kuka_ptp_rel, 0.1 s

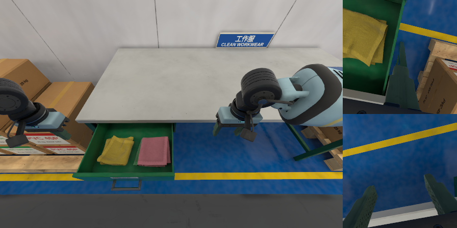R joints 116 51 -88 125 -93 91 -106, 419 -204 878, -1 0 -100, 0 100 0, 71. L joints 114 81 -90 121 87 -86 41, 412 401 862, 0 -1 -100, -1 100 -1, 0. Torso joints 371. Base. Head 0 52. Camera 208 0 1265, 61 0 -79, 0 -100 0

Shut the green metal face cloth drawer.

R: PTP_REL {A1 -0.09, A2 -0.19, A3 -0.07, A4 -0.56, A5 0.00, A6 -0.05, A7 -0.37}
L: PTP_REL {A1 -0.08, A2 -0.40, A3 -0.07, A4 -0.53, A5 0.02, A6 0.01, A7 -0.13}
SET_base({forward -24.2, left 0.0, turn_left -0.06})
